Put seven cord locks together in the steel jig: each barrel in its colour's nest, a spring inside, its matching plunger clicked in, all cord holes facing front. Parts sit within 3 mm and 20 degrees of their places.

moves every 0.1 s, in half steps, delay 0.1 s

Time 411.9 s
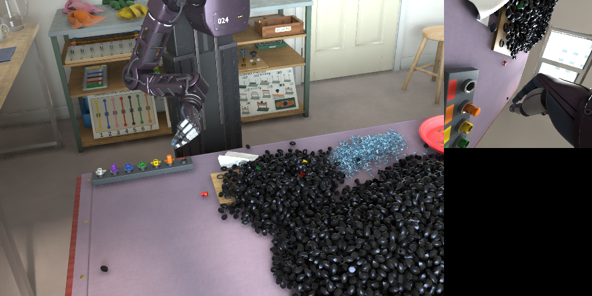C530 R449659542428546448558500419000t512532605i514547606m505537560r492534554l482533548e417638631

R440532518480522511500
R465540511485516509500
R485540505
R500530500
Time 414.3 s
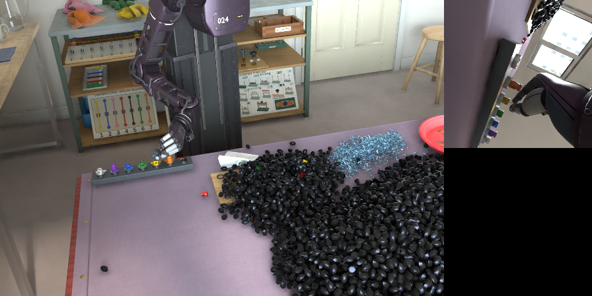C530 R437671546418534454547493412000t512532605i514547606m505537560r492534554l482533548e421638636

R503502499t501504499r500500499
Rt500501500i500499500r500500499
Rt500499500i500501500r500500501
Rt500497500i500503500r500500501
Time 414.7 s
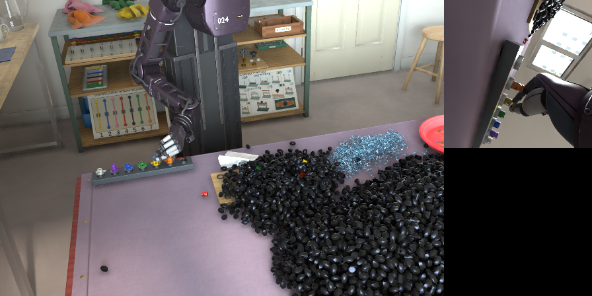C530 R438672546418534454547493412000t512532606i514547606m505537560r492534553l482533548e421638636

R502500501t500495500i500505500
Rt500493499i499507499m500500501l500500501
Rt501495499i499504499m500500502r500500501
Rt501498499i499501499
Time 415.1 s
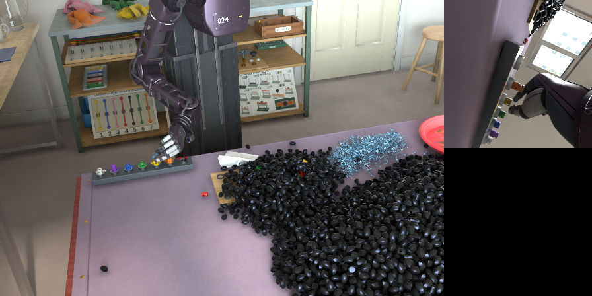C530 R438672546418534454547493412006t512526605i513553605m505537561r492534554l482533548e421638636

Rl500500501
Rt500501500i500499500
hold
hold
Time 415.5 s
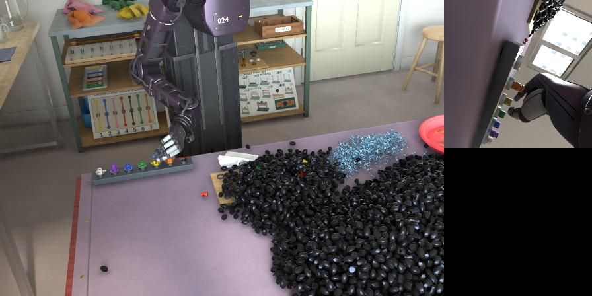C530 R438672546418534454547493412007t513525604i513553605m506537562r492534555l482533549e421638636

hold
hold
hold
hold
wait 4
